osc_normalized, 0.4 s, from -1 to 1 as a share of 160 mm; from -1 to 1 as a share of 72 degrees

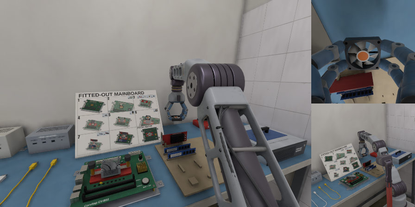R 948 -177 113, 1 -1 -100, -23 -97 1, 53, tips 19 -35 146, 18 34 146, -18 35 146, -18 -35 146. Base. Head -19 12. Camera 336 160 344, 92 -32 -22, -32 -95 0

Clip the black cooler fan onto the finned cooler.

[-0.432, 0.440, 0.129, -0.001, -0.003, -0.006, 0.39, 0.000, 0.000, 0.000, 0.000, 0.000, 0.000, 0.000, 0.000, 0.000, 0.000, 0.000, 0.000, 0.000, 0.000, 0.000, 0.000, 0.000]
